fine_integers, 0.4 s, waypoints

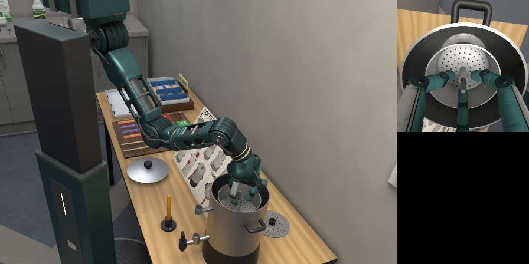R 99 -523 1019, 0 -2 -100, -54 84 -2, 33, tips 0 -25 153, 21 12 152, -21 12 152. Base. Camera -652 -822 1734, 72 45 -52, 56 -83 6
9926,-52256,101875,8771,-30079,335,3293,0,-2489,15267,2135,1232,15248,-2144,1238,15226,0,0,0

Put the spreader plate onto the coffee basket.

10810,-51653,107042,9324,-29730,1880,3716,0,-2689,15267,2335,1332,15248,-2344,1338,15226,21,0,0
